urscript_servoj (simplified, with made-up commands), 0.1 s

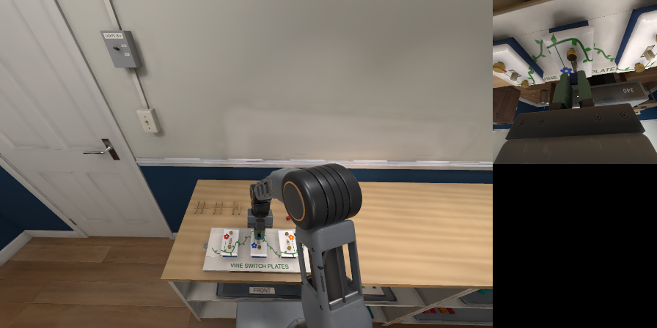R joints -17 25 116 7 57 13, 387 117 102, -32 1 -95, -1 -100 0, 13. Torso joints 488. Base. Camera 27 167 730, 80 0 -60, 1 -100 0
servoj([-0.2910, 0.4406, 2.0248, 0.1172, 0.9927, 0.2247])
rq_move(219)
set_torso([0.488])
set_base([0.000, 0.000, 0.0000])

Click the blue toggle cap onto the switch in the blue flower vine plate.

servoj([-0.2883, 0.4452, 2.0247, 0.1207, 0.9922, 0.2278])
rq_move(254)
set_base([0.000, 0.000, 0.0002])
